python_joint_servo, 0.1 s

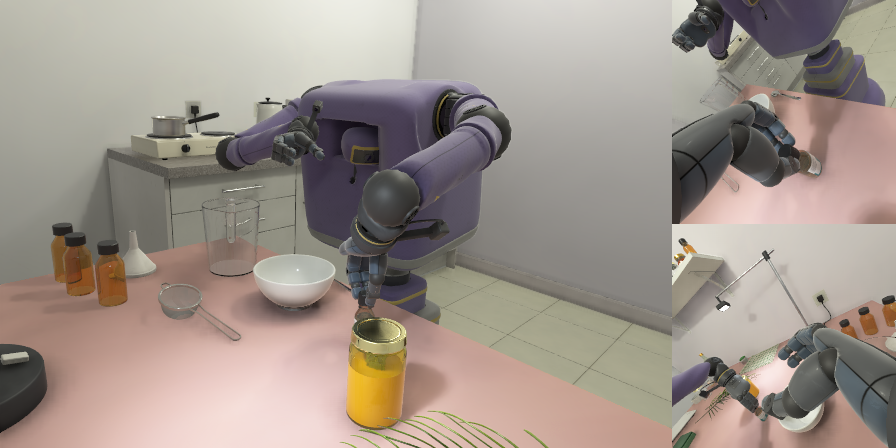R joints 71 15 -76 123 4 -67 143, 451 124 255, 17 95 -27, 98 -17 1, 51, tips 17 7 105, 26 73 106, 7 73 106. L joints 98 40 -113 40 141 -94 -120, 551 397 82, -2 0 -100, 41 91 -1, 14, tips 17 -23 105, 26 -53 106, 7 -53 106. Torso joints 303. Camera 1056 843 385, -67 -69 -28, -72 69 4
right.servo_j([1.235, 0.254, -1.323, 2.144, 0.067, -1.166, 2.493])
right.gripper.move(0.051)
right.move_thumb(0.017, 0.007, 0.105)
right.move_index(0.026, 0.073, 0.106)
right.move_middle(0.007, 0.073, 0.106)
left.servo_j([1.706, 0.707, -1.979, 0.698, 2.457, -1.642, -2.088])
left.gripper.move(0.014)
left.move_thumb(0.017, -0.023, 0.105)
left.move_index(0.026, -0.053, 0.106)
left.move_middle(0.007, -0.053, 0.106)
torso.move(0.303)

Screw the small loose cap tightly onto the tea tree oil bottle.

left.servo_j([1.705, 0.704, -1.975, 0.692, 2.453, -1.646, -2.088])
left.gripper.move(0.000)
left.move_thumb(0.019, -0.050, 0.095)
left.move_index(0.026, -0.035, 0.097)
left.move_middle(0.007, -0.043, 0.102)
